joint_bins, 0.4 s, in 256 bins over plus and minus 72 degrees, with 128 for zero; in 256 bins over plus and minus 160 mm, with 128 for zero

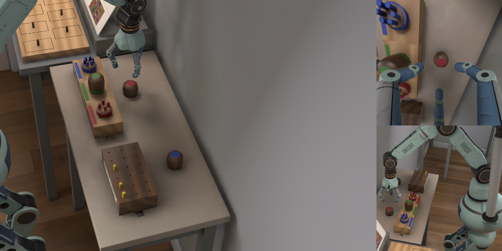R joints -18 30 95 -4 47 41, 484 160 125, -1 -1 -100, 94 -35 -1, 70, tips 0 -43 147, 37 22 147, -37 21 147. Torso joints 271. Base. Camera 84 -1274 1427, 28 63 -72, 94 -33 7

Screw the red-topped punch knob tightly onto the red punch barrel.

128 136 128 127 121 74 126 128 128 128 128 128 128 128 128 128 128 128 128 128
